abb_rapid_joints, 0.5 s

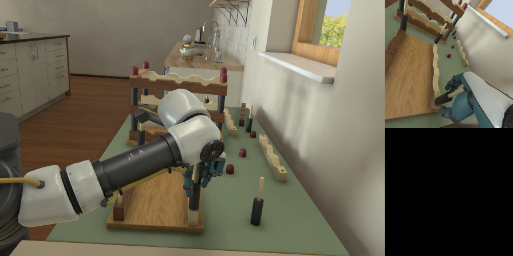R joints 26 54 86 -106 75 147, 509 -366 113, 0 2 -100, 87 50 1, 38, tips 15 20 124, 24 74 125, 6 74 125, -10 39 64, -22 39 58. Torso joints 248. Base. Camera 173 -880 455, 50 81 -32, 86 -50 7
MoveAbsJ [25.9,53.8,85.9,-106.1,75.0,147.1], vmax, fine, tool0;
g_MoveTo 38.3;
Set_thumb [14.7,20.3,124.3];
Set_index [23.9,73.7,125.3];
Set_middle [6.2,73.6,125.1];
Set_ring [-9.9,39.2,64.3];
Set_little [-21.5,38.6,57.9];
Set_torso [248.1];
Set_base [0.0,0.0,0.0];

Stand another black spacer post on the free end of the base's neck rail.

MoveAbsJ [32.6,55.6,87.1,-105.5,81.7,150.8], vmax, fine, tool0;
g_MoveTo 38.6;
Set_thumb [14.8,20.4,124.3];
Set_index [23.7,74.0,125.8];
Set_middle [6.1,74.2,125.1];
Set_ring [-9.9,40.2,65.4];
Set_little [-21.4,38.6,59.8];
